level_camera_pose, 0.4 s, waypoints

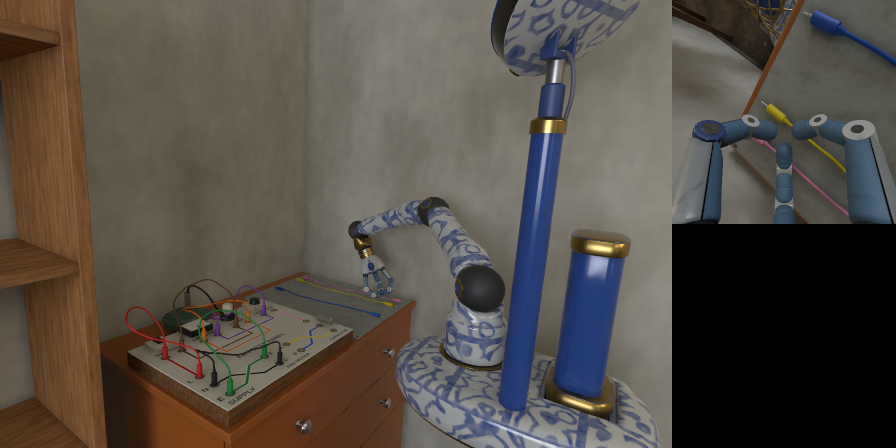R 190 501 1353, 39 88 -26, -73 47 49, 18, tips 0 -17 132, 15 9 133, -14 9 133. Base. Camera 1439, 1 18 98, 100 -4 0
R547625588539588474427547549018t500500500i500500500m500500500 B500500500

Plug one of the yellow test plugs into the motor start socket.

R551633586538588473427547550019t500500501
